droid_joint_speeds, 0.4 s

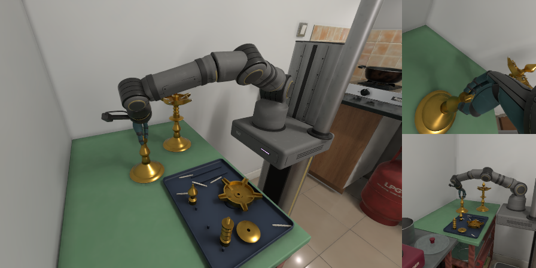R joints -23 62 -43 57 1 80 106, 572 -83 145, 1 -1 -100, -35 -94 0, 22, tips 12 22 104, 18 56 106, 3 57 106. Torso joints 576. Base. Camera 664 483 467, -44 -76 -48, -88 48 4

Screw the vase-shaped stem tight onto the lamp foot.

[0.12, 0.13, 0.01, -0.29, 0.07, 0.25, 0.17, 0.91, 0.000, 0.000, 0.000, 0.000, 0.000, 0.000, 0.000, 0.000, 0.000, 0.000, 0.000, 0.000, 0.000]
